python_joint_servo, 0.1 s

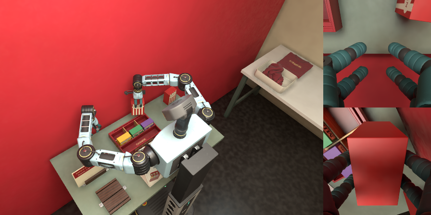R joints 96 24 -102 76 -83 82 -98, 547 -104 215, 0 -1 -100, 86 -51 0, 51, tips 19 -33 131, 19 34 131, -19 34 131, -19 -34 131. L joints 77 45 -80 79 -99 89 124, 551 261 176, 0 0 -100, 1 100 0, 26, tips 19 21 131, 19 -21 131, -19 -20 131, -19 21 131. Torso joints 815. Base. Camera -325 562 1548, 43 -45 -78, -64 -76 9
right.servo_j([1.671, 0.411, -1.774, 1.321, -1.447, 1.439, -1.718])
right.gripper.move(0.051)
right.move_thumb(0.019, -0.033, 0.131)
right.move_index(0.019, 0.034, 0.131)
right.move_middle(-0.019, 0.034, 0.131)
right.move_ring(-0.019, -0.034, 0.131)
left.servo_j([1.345, 0.777, -1.404, 1.387, -1.730, 1.547, 2.163])
left.gripper.move(0.026)
left.move_thumb(0.019, 0.021, 0.131)
left.move_index(0.019, -0.021, 0.131)
left.move_middle(-0.019, -0.020, 0.131)
left.move_ring(-0.019, 0.021, 0.131)
torso.move(0.815)
base.move(0.000, 0.000, 0.000)

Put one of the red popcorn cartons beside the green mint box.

right.servo_j([1.663, 0.336, -1.758, 1.332, -1.450, 1.438, -1.833])
right.gripper.move(0.037)
right.move_thumb(0.019, -0.028, 0.130)
right.move_index(0.019, 0.026, 0.130)
right.move_middle(-0.019, 0.026, 0.130)
right.move_ring(-0.019, -0.026, 0.130)
left.move_index(0.019, -0.020, 0.131)
left.move_middle(-0.019, -0.021, 0.131)
